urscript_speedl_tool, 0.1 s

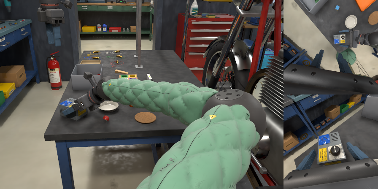R -265 464 858, -73 57 37, 45 0 89, 100. L -331 208 904, -1 100 -2, 69 -1 -72, 46. Camera 506, 1 43 91, 100 -2 0

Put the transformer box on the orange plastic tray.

speedl(in_tool([-0.015, 0.000, 0.031, 0.00, 0.00, 0.00]), a=5) # right
rq_move(23) # right
speedl(in_tool([-0.001, -0.001, 0.000, 0.00, 0.00, 0.00]), a=5) # left
rq_move(148) # left
